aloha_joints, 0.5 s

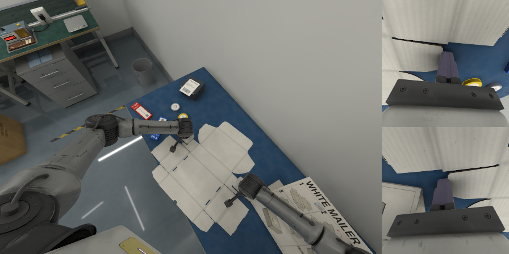R joints 45 37 -94 102 46 -75 90, 362 -167 17, -2 -9 -100, 26 96 -9, 0. L joints 41 35 -76 87 46 -76 40, 463 213 18, 3 10 -99, 25 96 10, 0. Torso joints 491. Base. Camera 214 30 819, 37 21 -90, 48 -88 0
[0.708, 0.613, -1.333, 1.517, 0.799, -1.325, 0.696, 0.00, 0.781, 0.640, -1.635, 1.774, 0.801, -1.316, 1.562, 0.00, 0.491, 0.000, 0.000, 0.000]

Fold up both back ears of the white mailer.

[0.801, 0.477, -1.381, 1.332, 0.859, -1.279, 0.413, 0.00, 0.691, 0.668, -1.583, 1.862, 0.741, -1.349, 1.828, 0.00, 0.493, 0.000, 0.000, 0.000]
